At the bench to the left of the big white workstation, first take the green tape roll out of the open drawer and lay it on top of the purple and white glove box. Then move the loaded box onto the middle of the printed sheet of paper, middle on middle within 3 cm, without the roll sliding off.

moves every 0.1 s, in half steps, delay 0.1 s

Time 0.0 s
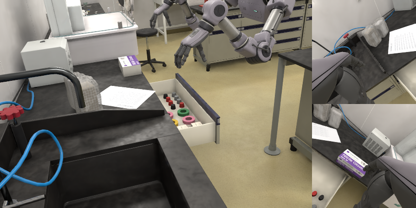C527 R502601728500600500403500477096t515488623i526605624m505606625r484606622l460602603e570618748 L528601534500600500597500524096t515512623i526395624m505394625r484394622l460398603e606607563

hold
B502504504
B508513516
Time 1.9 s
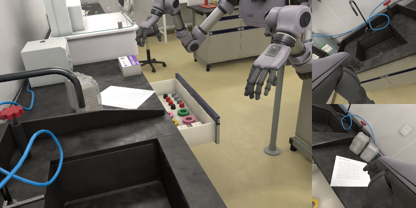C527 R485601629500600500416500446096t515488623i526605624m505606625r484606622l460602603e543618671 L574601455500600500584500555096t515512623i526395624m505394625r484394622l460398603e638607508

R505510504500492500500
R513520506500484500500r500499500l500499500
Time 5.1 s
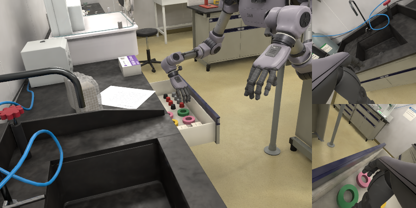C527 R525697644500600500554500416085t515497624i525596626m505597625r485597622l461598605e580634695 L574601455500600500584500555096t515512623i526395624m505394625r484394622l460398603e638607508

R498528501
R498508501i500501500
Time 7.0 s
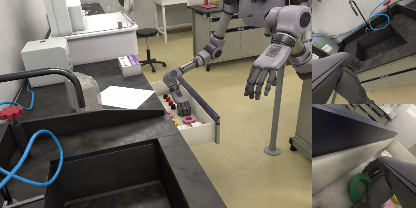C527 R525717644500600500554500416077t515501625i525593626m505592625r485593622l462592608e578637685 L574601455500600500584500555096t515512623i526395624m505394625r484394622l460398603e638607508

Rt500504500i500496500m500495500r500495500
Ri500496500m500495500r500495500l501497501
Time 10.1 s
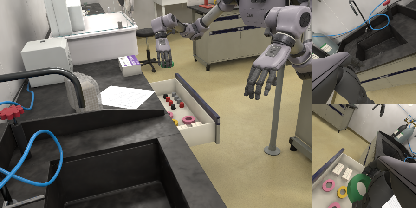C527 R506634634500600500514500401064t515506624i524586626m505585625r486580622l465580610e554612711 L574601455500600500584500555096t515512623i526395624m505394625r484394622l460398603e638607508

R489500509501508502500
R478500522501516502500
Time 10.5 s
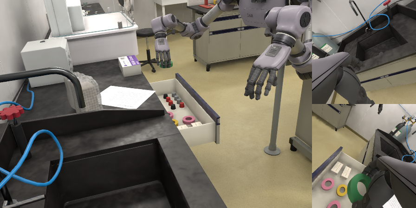C527 R502634637500600500506500400064t515506624i524586626m505585625r486580622l465580610e554607716 L574601455500600500584500555096t515512623i526395624m505394625r484394622l460398603e638607508

R454500543500532500500
R453500545500534500500
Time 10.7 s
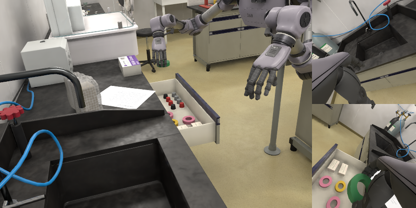C527 R498634642500600500494500400064t515506624i524586626m505585625r486580622l465580610e554601721 L574601455500600500584500555096t515512623i526395624m505394625r484394622l460398603e638607508

R452498547498536501500
R452498544498534501500
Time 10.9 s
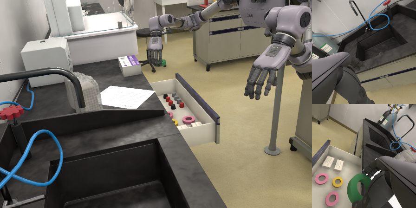C527 R492634647500600500481500402064t515506624i524586626m505585625r486580622l465580610e554594727 L574601455500600500584500555096t515512623i526395624m505394625r484394622l460398603e638607508

R452498544500534500500
R452498544501536502500
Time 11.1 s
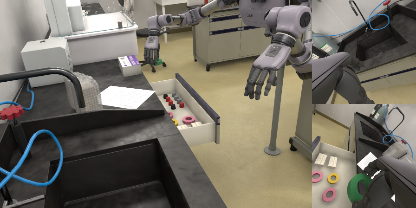C527 R487634652500600500469500405064t515506624i524586626m505585625r486580622l465580610e554589729 L574601456500600500584500555096t515512623i526395624m505394625r484394622l460398603e638607508

R452500547501536502500
R452500547500534500500
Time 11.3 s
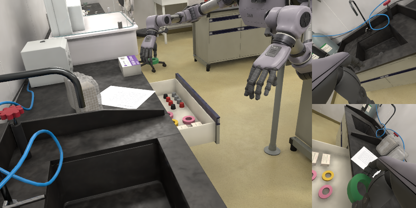C527 R482633657500600500456500410064t515506624i524586626m505585625r486580622l465580610e554585732 L574601455500600500584500555096t515512623i526395624m505394625r484394622l460398603e638607508

R452500544500534500500
R452498544501536502500
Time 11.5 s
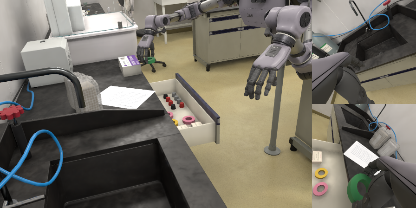C527 R477633662501600500444500417064t515506624i524586626m505585625r486580622l465580610e553583732 L574601455500600500584500555096t515512623i526395624m505394625r484394622l460398603e638607508

R452498544501536502500
R453500545500534500500
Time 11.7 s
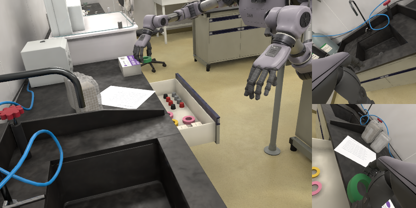C527 R471633666500600500434500425064t515506624i524586626m505585625r486580622l465580610e553583732 L574601455500600500584500555096t515512623i526395624m505394625r484394622l460398603e638607508

R452500544500534500500
R452498544501534502500
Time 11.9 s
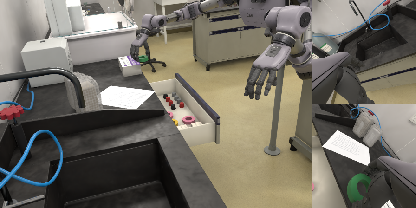C527 R466633672501600500424500435064t515506624i524586626m505585625r486580622l465580610e553586731 L574601455500600500584500555096t515512623i526395624m505394625r484394622l460398603e638607508

R452500544501534502500
R453500545501536502500
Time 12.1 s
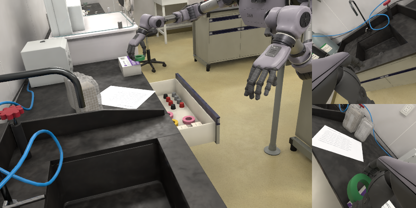C527 R461633676500600500417500445064t515506624i524586626m505585625r486580622l465580610e552589728 L574601455500600500584500555096t515512623i526395624m505394625r484394622l460398603e638607508

R454500543500534500500
R456504542502532499500
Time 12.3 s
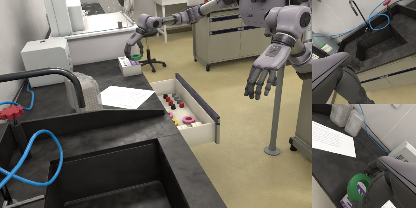C527 R456633681500600499410500457064t515506624i524586626m505585625r486580622l465580610e551593725 L574601455500600500584500555096t515512623i526395624m505394625r484394622l460398603e638607508

R459514537503528501500
R468526528501524502500
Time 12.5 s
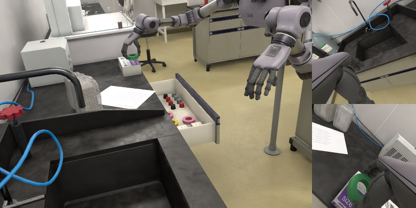C527 R451634686501600500405500467064t515506624i524586626m505585625r486580622l465580610e550597721 L574601455500600500584500555096t515512623i526395624m505394625r484394622l460398603e638607508

R481536518501516502500
R491538508
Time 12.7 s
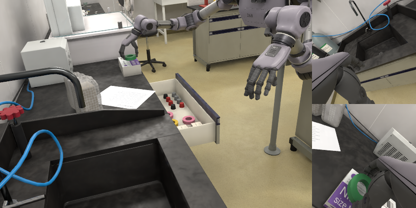C527 R448637688500600499403500475064t515506624i524586626m505585625r486580622l465580610e549600718 L574601455500600500584500555096t515512623i526395624m505394625r484394622l460398603e638607508

R497528502500502500500
R498516501
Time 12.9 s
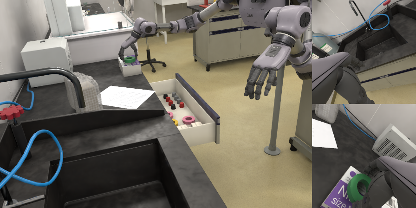C527 R447641689500600500403500477064t515506624i524586626m505585625r486580622l465580610e549602716 L574601455500600500584500555096t515512623i526395624m505394625r484394622l460398603e638607508

R498508501
R500502500
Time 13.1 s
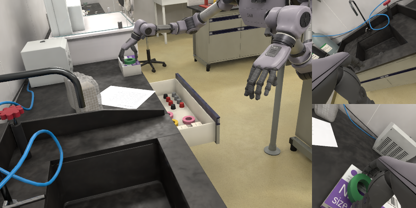C527 R447642689500600499403500477064t515506624i524586626m505585625r486580622l465580610e549603716 L574601455500600500584500555096t515512623i526395624m505394625r484394622l460398603e638607508

hold
hold
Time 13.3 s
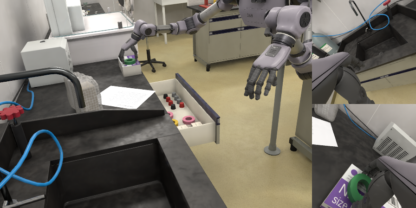C527 R447642689500600500403500477064t515506624i524586626m505585625r486580622l465580610e549603716 L574601455500600500584500555096t515512623i526395624m505394625r484394622l460398603e638607508

Rt501514500i500493500m500494499
Rt500508501i501502499m500498499r500501500
Rt500489500i502520494m500508498r499510500l499504499
Rt500472495i504532489m500528493r498526496l497513497
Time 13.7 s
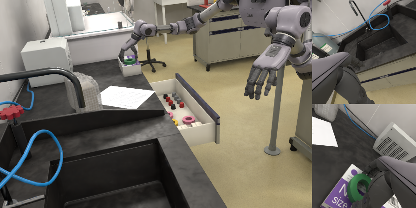C527 R447642689500600500403500477066t515506625i524589625m505586625r486581622l465580610e549603716 L574601455500600500584500555096t515512623i526395624m505394625r484394622l460398603e638607508

Rt500460485i504538482m500543483r496542486l493531486
Rt500468483m500534485r496539482l492534479
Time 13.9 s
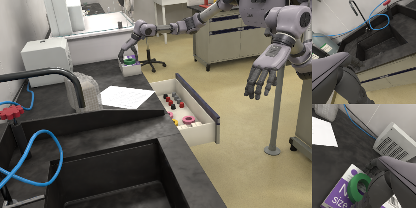C527 R447642689500600500403500477096t515487623i527613618m505605621r484599620l463590608e549603716 L574601455500600500584500555096t515512623i526395624m505394625r484394622l460398603e638607508

Rt501484489i501513491l494527478
Rt500494494i501505496m500508494r499511492
